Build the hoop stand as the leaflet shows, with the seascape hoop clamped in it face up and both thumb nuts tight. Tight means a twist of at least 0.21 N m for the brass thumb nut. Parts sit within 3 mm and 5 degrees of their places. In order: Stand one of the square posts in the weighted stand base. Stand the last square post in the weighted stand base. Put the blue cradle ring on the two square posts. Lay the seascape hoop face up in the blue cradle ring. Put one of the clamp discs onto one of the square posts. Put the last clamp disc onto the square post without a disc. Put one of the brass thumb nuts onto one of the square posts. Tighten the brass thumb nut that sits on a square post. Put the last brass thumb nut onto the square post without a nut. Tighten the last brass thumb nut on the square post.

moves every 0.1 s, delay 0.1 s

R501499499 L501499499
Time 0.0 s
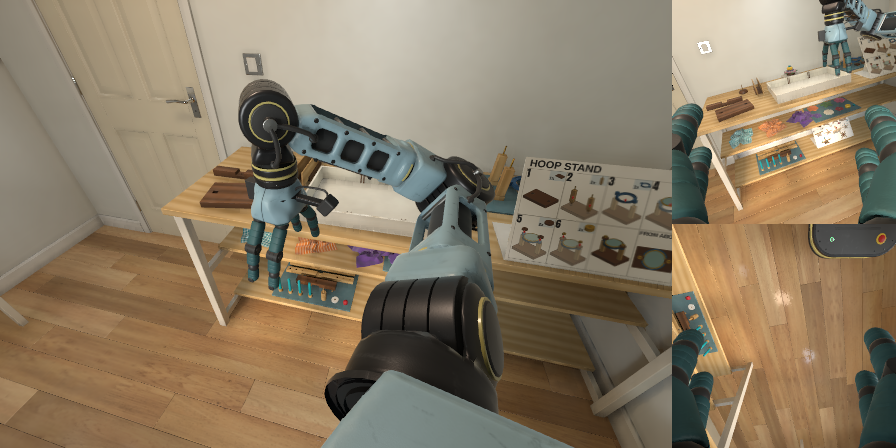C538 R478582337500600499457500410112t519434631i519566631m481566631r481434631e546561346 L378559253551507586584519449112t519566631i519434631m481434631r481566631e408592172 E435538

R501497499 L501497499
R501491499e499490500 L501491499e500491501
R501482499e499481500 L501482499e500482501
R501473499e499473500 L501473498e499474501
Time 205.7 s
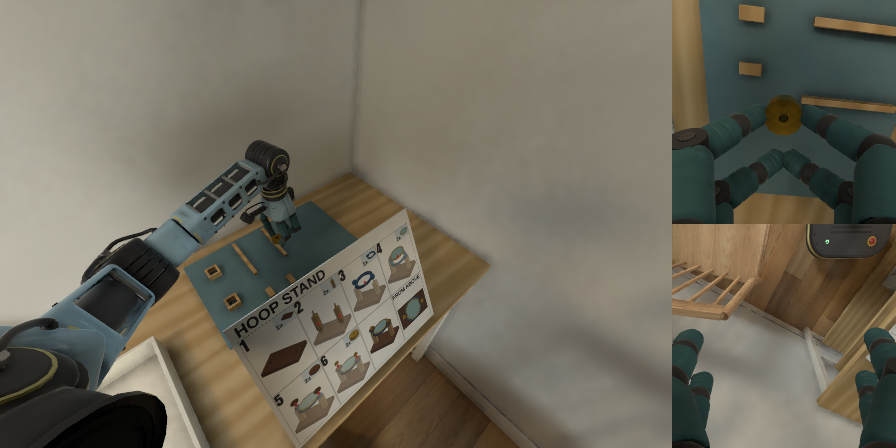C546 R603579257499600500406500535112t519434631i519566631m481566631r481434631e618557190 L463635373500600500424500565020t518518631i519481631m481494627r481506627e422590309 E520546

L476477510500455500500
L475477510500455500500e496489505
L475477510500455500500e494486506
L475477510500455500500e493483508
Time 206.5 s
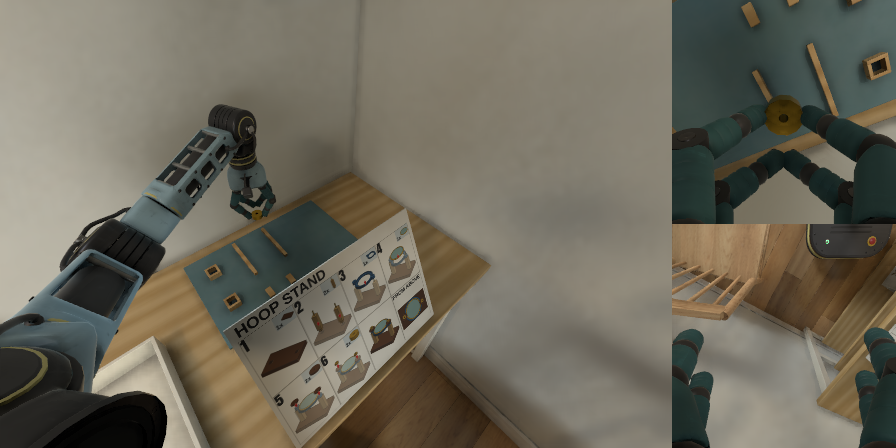C546 R604579257499600500406500535112t519434631i519566631m481566631r481434631e618557190 L448620381500600500405500469020t518518631i519481631m481494627r481506627e419583312 E520546

L482482507500466500500
L485486505500474500500
L491491503500484500500
hold
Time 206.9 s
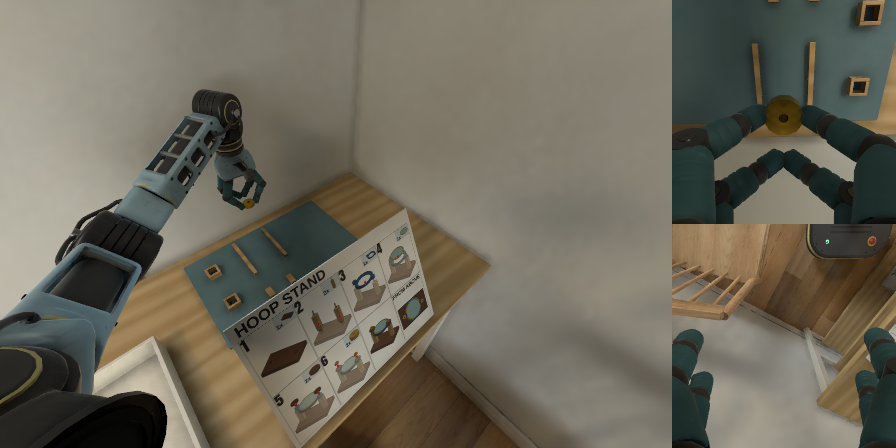C546 R603579257499600500406500535112t519434631i519566631m481566631r481434631e618557190 L442615384500600500423500436020t518518631i519481631m481494627r481506627e419580313 E520546

hold
hold
hold
B499501501
B495504506
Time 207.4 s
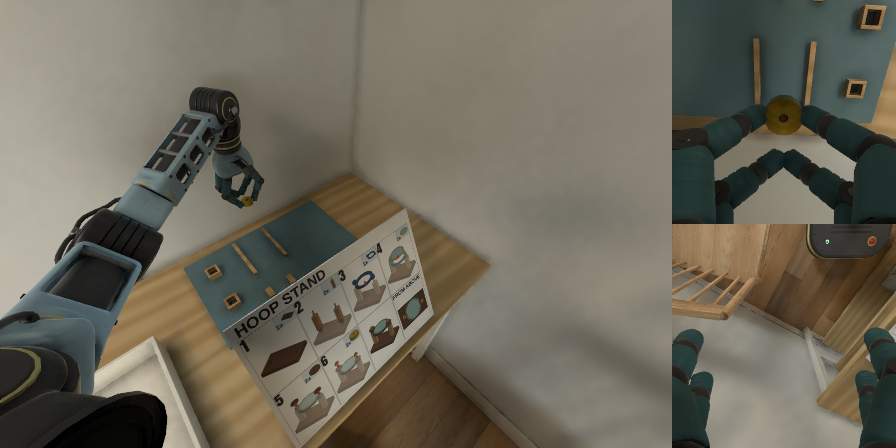C546 R603579257499600500406500535112t519434631i519566631m481566631r481434631e618557190 L441614384500600499426500433020t518518631i519481631m481494627r481506627e419579314 E520546

B489508513
B483512520
B477515526
B471519532
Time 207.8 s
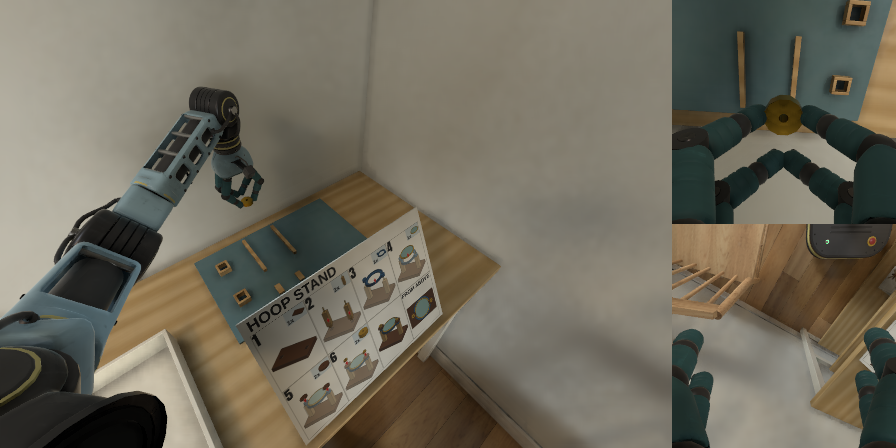C546 R603579257499600499406499535112t519434631i519566631m481566631r481434631e616558190 L441614384500600499426499433020t518518631i519481631m481494627r481506627e416579311 E520546

B465523538
B461526544
B456528550
B452531554
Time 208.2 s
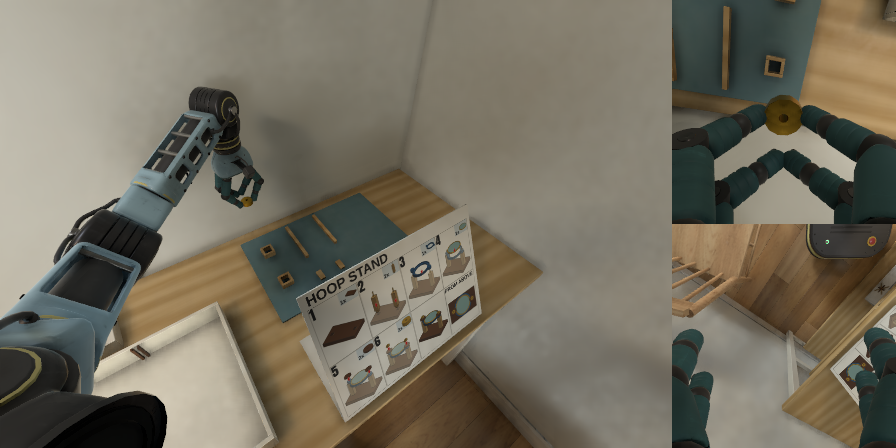C546 R603579257499600500406499535112t519434631i519566631m481566631r481434631e618558189 L441614384500600499426500433020t518518631i519481631m481494627r481506627e418579313 E520546

B448534558
B445535562
B441536565
B439538567
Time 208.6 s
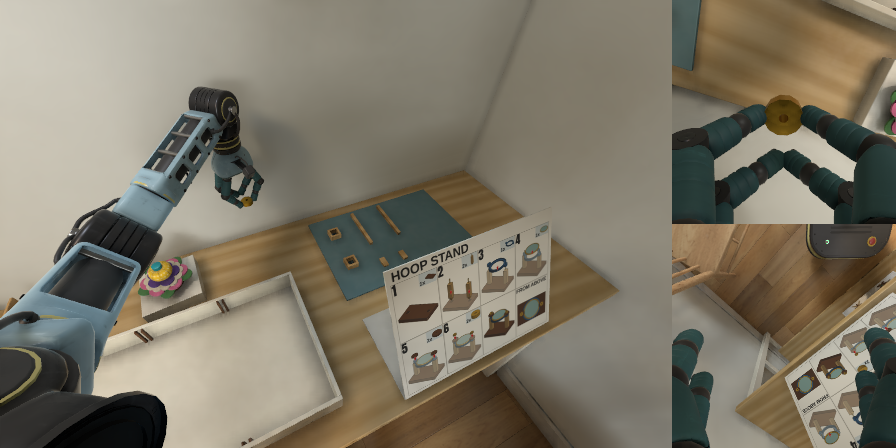C546 R603579257499600499406500535112t519434631i519566631m481566631r481434631e618558189 L441614384500600499426500433020t518518631i519481631m481494627r481506627e419579313 E520546

B438539569
B438539570
B437539570
B437539569
